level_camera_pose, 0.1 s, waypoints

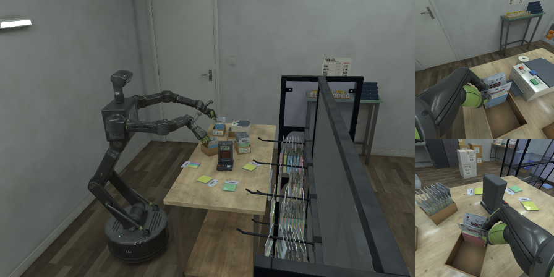R -36 971 2155, 46 85 27, 49 0 -87, 0, tips 15 40 125, 24 52 126, 7 54 125, -10 40 66, -22 39 60. L 30 974 2596, 50 86 -13, -25 0 -97, 0, tips 15 -37 125, 24 -52 126, 7 -52 126, -10 -40 66, -22 -39 59. Base. Camera 1091, -2 40 91, 100 4 0
R491743789546585527549500413000t500500500i500500500m500500500r500500500l500500500 L508743899550586487475500403000t500500500i500500500m500500500r500500500l500500500 B500500500

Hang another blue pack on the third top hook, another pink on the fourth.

R491743789546585526550500413000t501513495i499496497m499497498r500500497l501500498 L508743899551585486474500403001t501489496i498506497m499504498r500500498l500500498
